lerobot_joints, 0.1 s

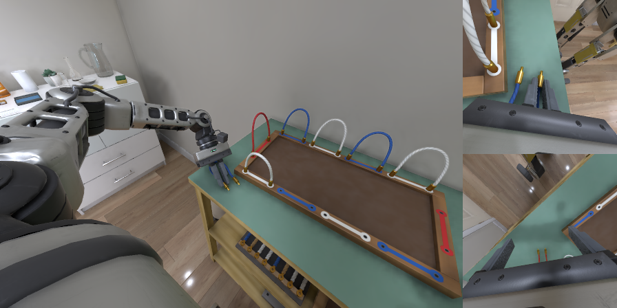R joints -2 134 6 132 -53 64 -109, 300 -290 1054, 0 0 -100, 56 83 0, 110. L joints 75 65 -100 84 -50 73 -107, 391 281 857, -24 -62 -74, -93 36 0, 11. Torso joints 416. Base. Head 35 41. Camera 108 49 1297, 61 44 -66, 58 -81 0
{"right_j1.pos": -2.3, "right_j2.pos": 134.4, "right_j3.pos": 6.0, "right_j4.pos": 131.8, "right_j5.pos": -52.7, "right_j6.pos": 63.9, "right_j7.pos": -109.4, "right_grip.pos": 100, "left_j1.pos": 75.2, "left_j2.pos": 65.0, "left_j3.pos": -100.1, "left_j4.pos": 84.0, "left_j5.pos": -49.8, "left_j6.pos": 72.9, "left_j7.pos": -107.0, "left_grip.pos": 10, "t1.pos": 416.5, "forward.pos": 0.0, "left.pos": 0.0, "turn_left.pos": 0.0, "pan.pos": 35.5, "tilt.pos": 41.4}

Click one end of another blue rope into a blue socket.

{"right_j1.pos": -2.3, "right_j2.pos": 134.4, "right_j3.pos": 6.0, "right_j4.pos": 131.8, "right_j5.pos": -52.7, "right_j6.pos": 63.9, "right_j7.pos": -109.4, "right_grip.pos": 100, "left_j1.pos": 75.4, "left_j2.pos": 65.2, "left_j3.pos": -100.0, "left_j4.pos": 84.3, "left_j5.pos": -49.8, "left_j6.pos": 73.1, "left_j7.pos": -106.8, "left_grip.pos": 0, "t1.pos": 416.5, "forward.pos": 0.0, "left.pos": 0.0, "turn_left.pos": 0.0, "pan.pos": 35.4, "tilt.pos": 41.4}
